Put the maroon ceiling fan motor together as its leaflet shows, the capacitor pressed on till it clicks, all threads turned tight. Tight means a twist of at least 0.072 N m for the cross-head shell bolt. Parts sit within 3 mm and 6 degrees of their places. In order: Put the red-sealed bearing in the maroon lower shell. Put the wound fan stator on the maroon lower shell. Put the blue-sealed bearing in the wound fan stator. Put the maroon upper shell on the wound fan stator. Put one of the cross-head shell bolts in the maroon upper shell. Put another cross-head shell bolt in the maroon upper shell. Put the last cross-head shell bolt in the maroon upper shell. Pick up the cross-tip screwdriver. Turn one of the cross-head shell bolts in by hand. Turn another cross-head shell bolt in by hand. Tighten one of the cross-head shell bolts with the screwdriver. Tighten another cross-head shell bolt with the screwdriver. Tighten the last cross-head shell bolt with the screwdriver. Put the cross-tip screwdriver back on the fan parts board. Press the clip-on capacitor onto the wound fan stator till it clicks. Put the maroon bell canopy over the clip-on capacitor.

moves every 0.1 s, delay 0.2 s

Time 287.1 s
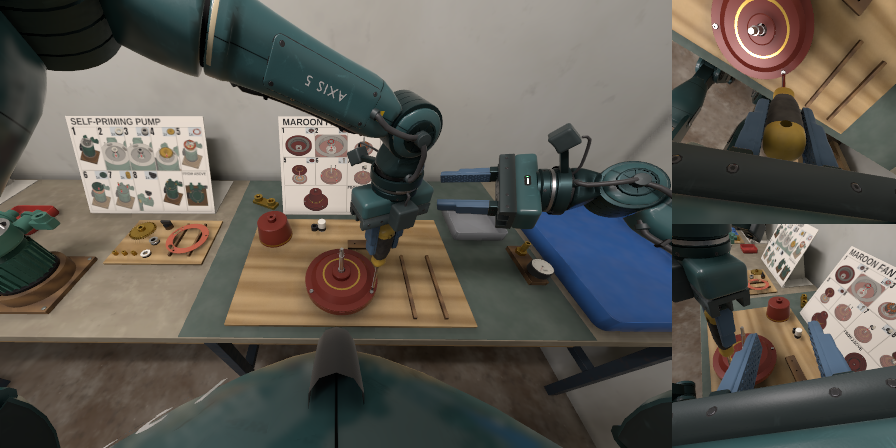C545 R546560329412528539530469590050e631557244 L520581313499600499585502553032e456493292 E500545

L500509500500475500500
L499507500500488500500
L499504500500496500500
hold
L500504500
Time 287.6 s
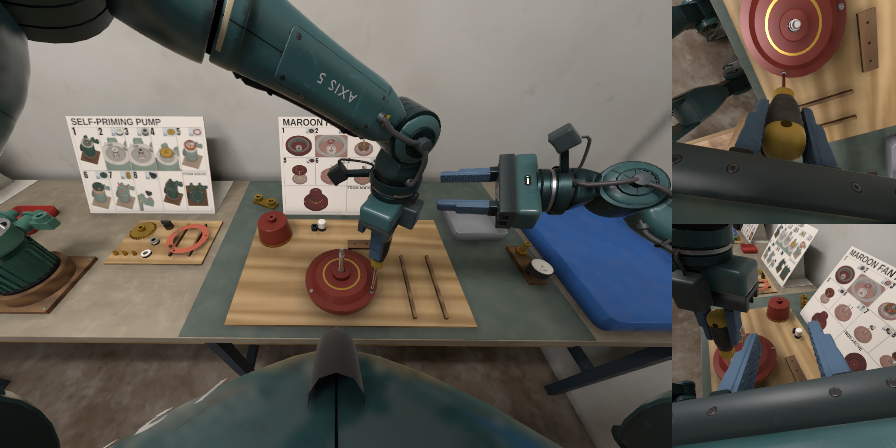C545 R546560329412528539530469590050e631557244 L520583313499600499554501584032e460490290 E500545

L500504500500505500500
L500504500500524500500
L500504500500544500500
L500504500500554500500
L500504500500557500500
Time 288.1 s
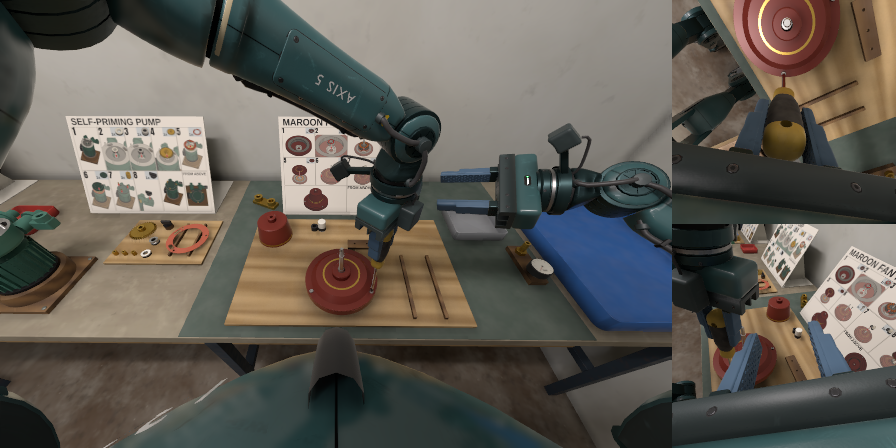C545 R546560329412528539530469590050e631557244 L521583313499600499578502562032e458492292 E500545

L500504499500557500500
L500505500499556500500
L499505500499557500500
L499505499499557499500
L499505499499557499500e492514508
